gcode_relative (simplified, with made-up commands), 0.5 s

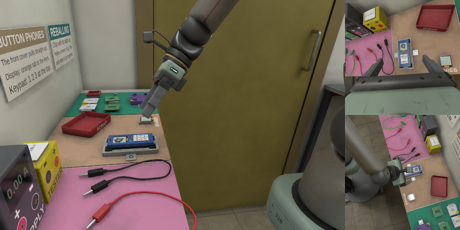R 394 -241 101, 56 22 -80, 0 -97 -26, 110. Camera 416 246 302, -16 -90 -41, -99 16 3

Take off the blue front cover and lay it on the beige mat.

G91 G1 X13.9 Y-1.0 Z-10.8 A2.5 B0.7 C0.4 S72.6
